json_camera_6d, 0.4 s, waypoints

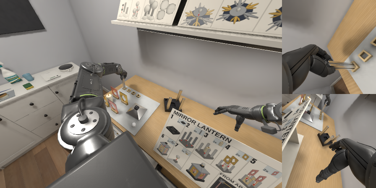R 413 130 460, 0 73 69, -45 -62 65, 81, tips 13 -10 103, 18 89 104, 3 90 105, -11 90 102, -24 88 86. L -171 -148 899, -27 54 80, -61 55 -57, 14, tips 13 -26 104, 18 -52 106, 3 -52 105, -11 -46 103, -23 -48 92. Base. Head 52 44. Camera 654, 0 -72 -69
{"right": {"position": [0.413, 0.130, 0.460], "rotation": [-0.894, 0.309, -0.325, -0.449, -0.615, 0.648], "gripper": 0.081, "thumb": [0.013, -0.010, 0.103], "index": [0.018, 0.089, 0.104], "middle": [0.003, 0.090, 0.105], "ring": [-0.011, 0.090, 0.102], "little": [-0.024, 0.088, 0.086]}, "left": {"position": [-0.171, -0.148, 0.899], "rotation": [0.748, 0.640, -0.177, -0.607, 0.550, -0.574], "gripper": 0.014, "thumb": [0.013, -0.026, 0.104], "index": [0.018, -0.052, 0.106], "middle": [0.003, -0.052, 0.105], "ring": [-0.011, -0.046, 0.103], "little": [-0.023, -0.048, 0.092]}, "base": [0.000, 0.000, 0.000], "head": [0.900, 0.761]}

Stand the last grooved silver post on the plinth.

{"right": {"position": [0.413, 0.130, 0.459], "rotation": [-0.894, 0.309, -0.325, -0.449, -0.615, 0.648], "gripper": 0.081, "thumb": [0.013, -0.010, 0.103], "index": [0.018, 0.089, 0.104], "middle": [0.003, 0.090, 0.105], "ring": [-0.011, 0.090, 0.102], "little": [-0.024, 0.088, 0.086]}, "left": {"position": [-0.171, -0.158, 0.889], "rotation": [0.748, 0.640, -0.177, -0.607, 0.550, -0.574], "gripper": 0.000, "thumb": [0.014, -0.040, 0.100], "index": [0.017, -0.042, 0.103], "middle": [0.004, -0.046, 0.103], "ring": [-0.011, -0.045, 0.103], "little": [-0.023, -0.048, 0.092]}, "base": [0.000, 0.000, 0.000], "head": [0.900, 0.760]}
